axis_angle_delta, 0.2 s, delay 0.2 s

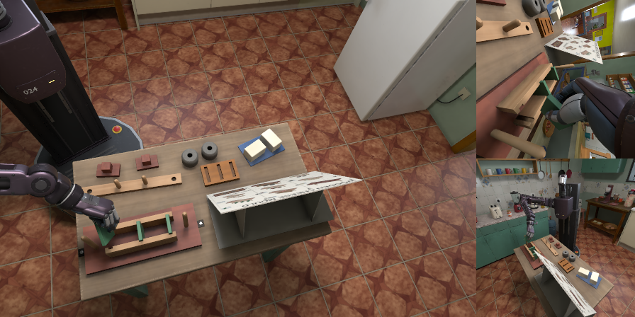R 583 -61 137, 48 -25 -84, 44 90 -2, 6, tips 13 30 106, 18 50 106, 4 47 106, -8 34 55, -18 33 50. Base. Camera 915 1 986, -30 36 -88, 62 77 11

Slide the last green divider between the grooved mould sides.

position: -2.8 4.1 -0.8; rotation: 0.33 0.82 -0.47 17.2; gripper: 0.0; thumb: -0.1 1.2 -0.3; index: -0.1 -0.5 -0.2; middle: 0.0 -0.3 -0.2; ring: 0.0 0.0 0.0; little: 0.0 0.0 0.0
base: 0.0 0.0 0.0
